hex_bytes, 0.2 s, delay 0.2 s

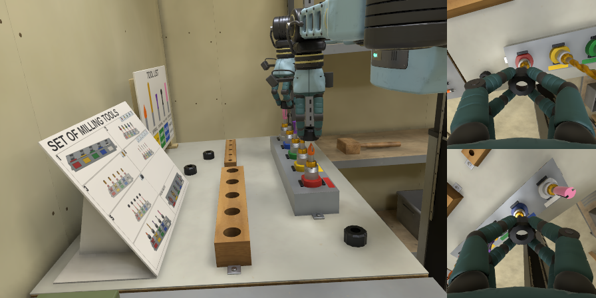R 188 170 1015, -1 100 1, 66 0 75, 15, tips 20 -14 129, 19 17 130, -19 17 130, -19 -16 130. L 177 184 699, 0 100 0, 24 1 97, 15, tips 20 15 129, 19 -16 130, -19 -16 130, -19 17 130. Base. Camera 376, -3 29 96, 100 9 0

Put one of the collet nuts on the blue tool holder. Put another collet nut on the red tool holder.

800800800800800800FF18008008008008008008008008008008008008038037FB7F08117F1FED800800800800800800800800800800800800800800800
